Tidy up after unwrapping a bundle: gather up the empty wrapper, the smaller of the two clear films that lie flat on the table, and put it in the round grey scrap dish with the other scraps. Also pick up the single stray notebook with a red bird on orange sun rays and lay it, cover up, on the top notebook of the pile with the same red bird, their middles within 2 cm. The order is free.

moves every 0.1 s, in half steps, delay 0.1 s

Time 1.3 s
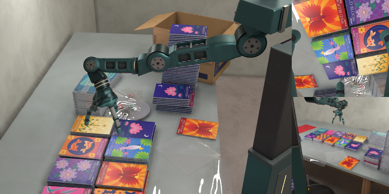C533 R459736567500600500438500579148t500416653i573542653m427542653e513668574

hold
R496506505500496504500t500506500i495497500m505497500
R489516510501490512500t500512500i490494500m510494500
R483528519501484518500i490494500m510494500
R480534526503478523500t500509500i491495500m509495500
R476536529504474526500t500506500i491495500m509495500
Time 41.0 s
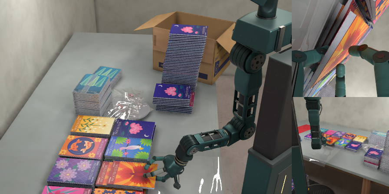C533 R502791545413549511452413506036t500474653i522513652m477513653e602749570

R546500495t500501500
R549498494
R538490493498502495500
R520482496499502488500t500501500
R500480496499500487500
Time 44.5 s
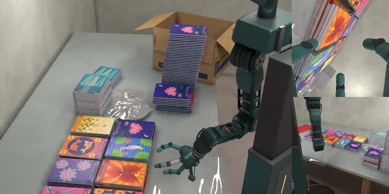C533 R516774543408537512463407505091t500446653i547527653m454527653e611747580

hold
hold
hold
hold
hold
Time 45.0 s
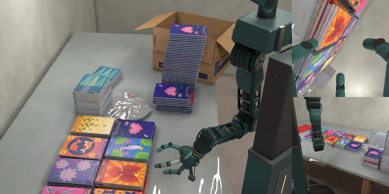C533 R516774543408537513463407505091t500446653i547527653m454527653e611747580

done
